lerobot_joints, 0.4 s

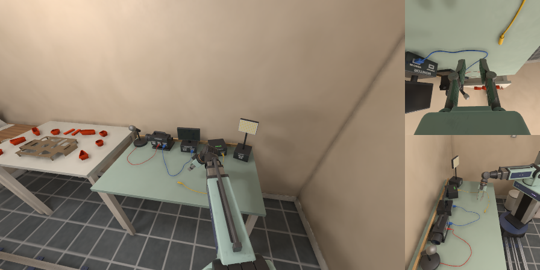R joints 24 89 45 20 31 -70 -62, 641 -141 104, 49 31 -82, -54 84 0, 28. Torso joints 611. Base. Camera 31 125 819, 71 -41 -57, -50 -86 0
{"j1.pos": 23.8, "j2.pos": 88.8, "j3.pos": 44.7, "j4.pos": 19.6, "j5.pos": 30.8, "j6.pos": -70.2, "j7.pos": -62.4, "grip.pos": 29, "t1.pos": 611.2, "forward.pos": 0.0, "left.pos": 0.0, "turn_left.pos": 0.0}

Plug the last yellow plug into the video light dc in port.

{"j1.pos": 18.6, "j2.pos": 84.1, "j3.pos": 25.4, "j4.pos": 1.8, "j5.pos": 33.1, "j6.pos": -67.6, "j7.pos": -67.9, "grip.pos": 29, "t1.pos": 611.2, "forward.pos": 0.0, "left.pos": 0.0, "turn_left.pos": 0.0}
